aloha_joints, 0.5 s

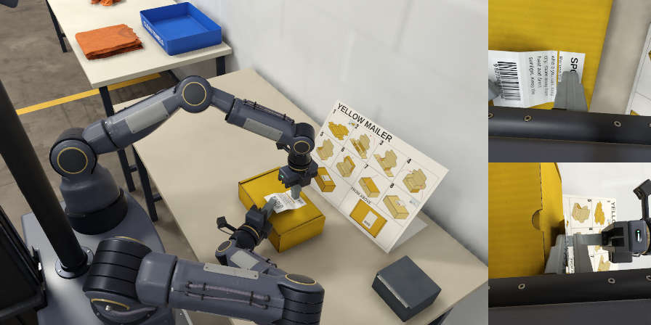R joints 36 85 31 116 -44 -65 37, 521 -32 102, 87 49 -5, 4 2 100, 9. L joints -14 77 18 48 -39 69 -53, 613 -26 93, 0 0 -100, 100 -1 0, 0. Torso joints 558. Base. Camera 71 -668 972, 36 65 -67, 87 -49 0
[-0.242, 1.341, 0.310, 0.831, -0.685, 1.201, -0.927, 0.00, 0.635, 1.482, 0.533, 2.019, -0.759, -1.143, 0.640, 0.08, 0.558, 0.000, 0.000, 0.000]

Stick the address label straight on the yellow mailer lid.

[-0.247, 1.304, 0.284, 0.929, -0.721, 1.096, -0.869, 0.00, 0.657, 1.543, 0.464, 2.162, -0.732, -1.264, 0.512, 0.08, 0.558, 0.000, 0.000, 0.000]
